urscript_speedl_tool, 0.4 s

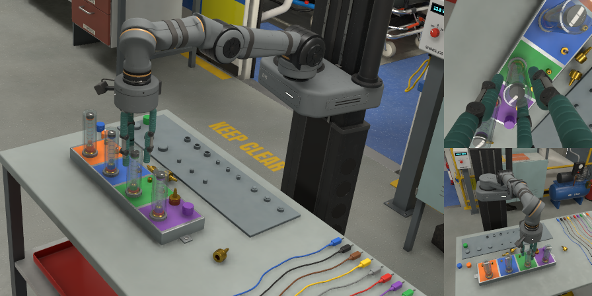R -130 844 1408, 0 100 0, -41 0 91, 44. Base. Camera 990, 5 50 87, 100 -9 0

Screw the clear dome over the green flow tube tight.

speedl(in_tool([0.002, -0.001, 0.002, -0.01, 0.01, -1.52]), a=5)
rq_move(168)
set_base([0.000, 0.000, 0.000])
